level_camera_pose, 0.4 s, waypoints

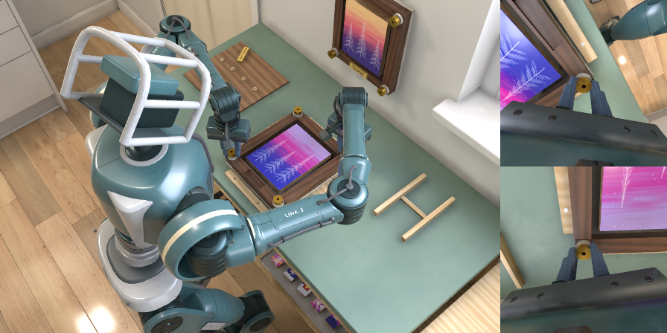R 183 1199 915, 0 100 1, -75 -1 66, 23. L -138 1199 929, -1 100 0, -98 -1 18, 24. Base. Camera 1261, -6 81 59, 100 7 0
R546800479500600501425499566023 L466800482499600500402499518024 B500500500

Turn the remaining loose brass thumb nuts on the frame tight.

R546800479499600501512499599015 L465800482499600499459500591015
